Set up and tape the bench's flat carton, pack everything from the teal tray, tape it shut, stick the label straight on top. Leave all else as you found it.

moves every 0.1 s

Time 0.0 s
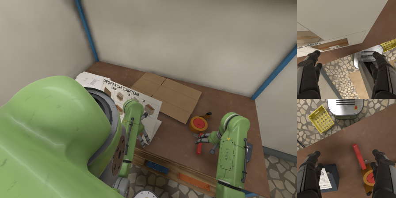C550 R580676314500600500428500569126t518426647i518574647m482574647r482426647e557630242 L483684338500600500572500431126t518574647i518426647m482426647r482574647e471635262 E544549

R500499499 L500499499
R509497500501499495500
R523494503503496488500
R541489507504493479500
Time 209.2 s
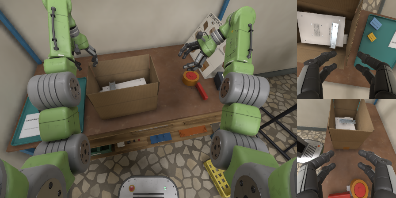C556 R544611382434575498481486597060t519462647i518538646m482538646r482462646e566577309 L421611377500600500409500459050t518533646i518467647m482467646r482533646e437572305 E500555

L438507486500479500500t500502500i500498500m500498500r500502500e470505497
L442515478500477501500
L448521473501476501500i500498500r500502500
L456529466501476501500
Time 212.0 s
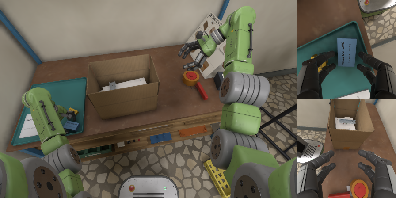C555 R544611382434575498481486597060t519462647i518538646m482538646r482462646e567577309 L387678329500600500477500403057t518537646i518463646m482463646r482537646e432615266 E500555

L500507499
hold
hold
Lt500495500i500506500m500505500r500495500
Lt500490500i500510500m500510500r500490500
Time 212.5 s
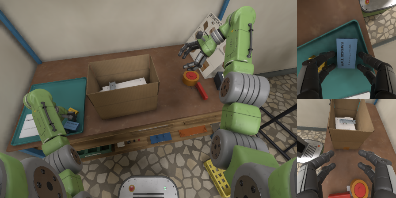C555 R544611382434575498481486597060t519462647i518538646m482538646r482462646e567577309 L387679329500600500477501403056t518536646i518464647m482464646r482536646e433616266 E500555

Lt500495500i500509499m500509499r500492499
Lt500500501i500501500m500501500r500499500
Lt500499500i500502500m500502500r500498500
Lt500488497i500516496m500516496r500484496
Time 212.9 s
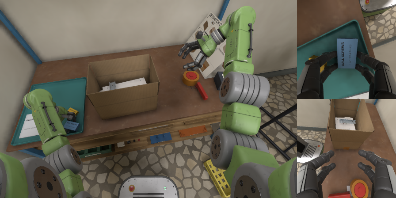C555 R544611382434575498481486597060t519462647i518538646m482538646r482462646e567577309 L387679329500600500477501403043t518530646i518471646m482471646r482530646e433616266 E500555

Lt500479494i500529490m500529490r500471491
Lt500476492i500534486m500534486r500466487
Lt500478492i500532487m500532487r500468488
Lt500480493i500529489m500529489r500471490
Lt500482494i500527490m500527490r500474491
Lt500483495i500526491m500525491r500475492
Lt500484495i500525492m500524492r500476492
L500492499i500524492m500523492r500477493
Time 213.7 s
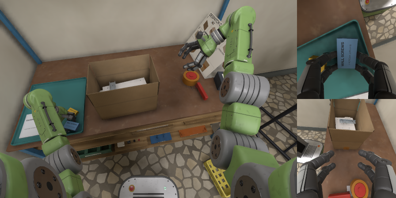C555 R544611382434575498481486597060t519462647i518538646m482538646r482462646e567577309 L387679329500600501477501403039t519528646i518473646m482473646r482528646e433616266 E500555

L500479500t500485496m500523493
L496468504500501500500i500523492r500478493
L488463511500503500500
L477460521499505500500
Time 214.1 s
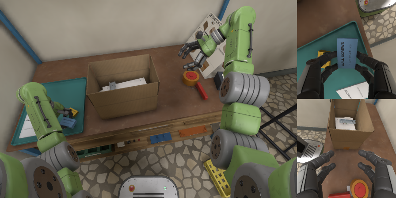C555 R544611382434575498481486597060t519462647i518538646m482538646r482462646e566577310 L384668331500600501475501403039t519528646i518473646m482473646r482528646e430611269 E500555

L468459530499507500500
L467456537500510500500i500522493m500522493
L473453540500513500500
L484450542500515500500
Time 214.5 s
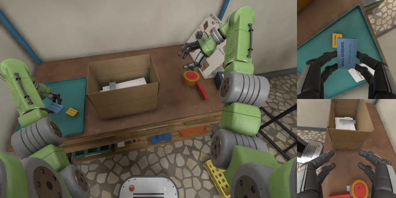C555 R544611382434575498481486597060t519462647i518538646m482538646r482462646e567577309 L373651345501600499462500407039t519528646i518473646m482473646r482528646e419597284 E500555

L495448543501517500500
L507448543501519500500
L517450541501520501500t500486496m500521494r500479494
L530454539501520501500
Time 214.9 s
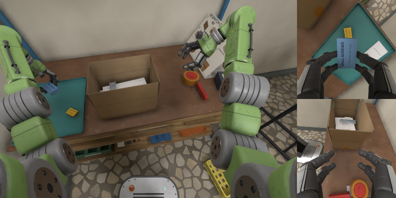C555 R544611382434575498481486597060t519462647i518538646m482538646r482462646e567577309 L374630363501600499440500420039t519528646i518473646m482473646r482528646e414580299 E500555

L541459534501520500500
L550465529501520500500
L557472523501519500500
L562478517500517500500
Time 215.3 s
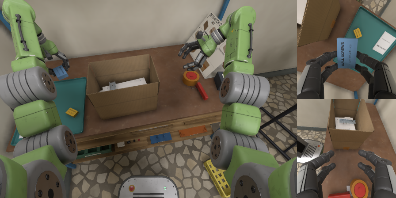C556 R544611382434575498481486597060t519462647i518538646m482538646r482462646e567577309 L392616376500600500420500440039t519528646i518473646m482473646r482528646e422570306 E500555

L565483513500516500500
L566488509500515500500
L567493505500514500500
L568496502500512499500
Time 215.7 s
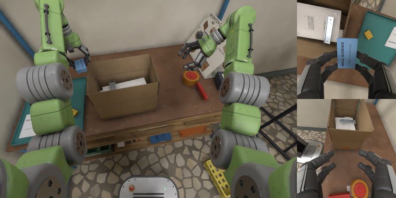C556 R544611382434575498481486597060t519462647i518538646m482538646r482462646e566577309 L419611380499600500409499459039t519528646i518473646m482473646r482528646e436568307 E500555

L568499500500511499500
L567502497500510499500
L567506493500508499500
L562512491500507499500
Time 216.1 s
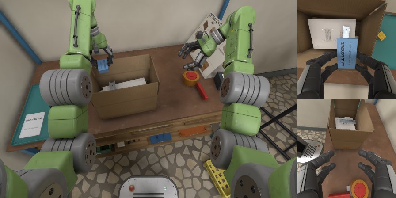C556 R544611382434575498481486597060t519462647i518538646m482538646r482462646e566577309 L443612380499600500404499471039t519528646i518473646m482473646r482528646e449570305 E500555

L554520492499506500500
L538532494499504500500
L519545496
L504556498
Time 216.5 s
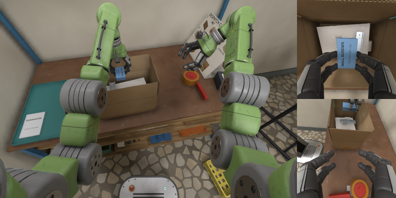C555 R544611382434575498481486597060t519462647i518538646m482538646r482462646e566577309 L463622378499600500402499478039t519528646i518473646m482473646r482528646e456579303 E500555

L498560498
L498558498
L499552498
L499543499
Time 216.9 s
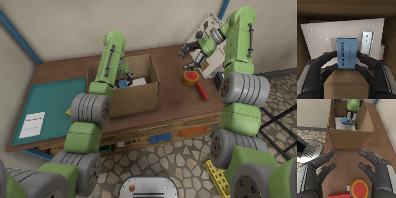C556 R544611382434575498481486597060t519462647i518538646m482538646r482462646e566577309 L464646378499600499402499478039t519528646i518473646m482473646r482528646e456593301 E500555

L499532499
L499519499
L499508499
Le499525502
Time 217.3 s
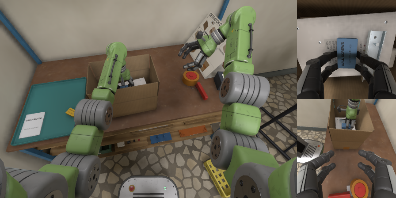C556 R544611382434575498481486597060t519462647i518538646m482538646r482462646e566577309 L463658378499600499402499478039t519528646i518473646m482473646r482528646e456598301 E500555

hold
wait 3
L498499499
hold
hold
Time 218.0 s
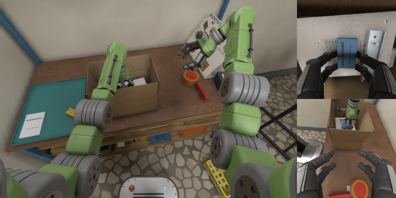C555 R544611382434575498481486597060t519462647i518538646m482538646r482462646e566577309 L463658378499600500402499478039t519528646i518473646m482473646r482528646e456598301 E500555

hold
Lt500493498i500511497m500511497r500489497
L500498498500501499500t500501500i500501500m500501500r500499500
Li500499500m500499500r500501500
L499498498
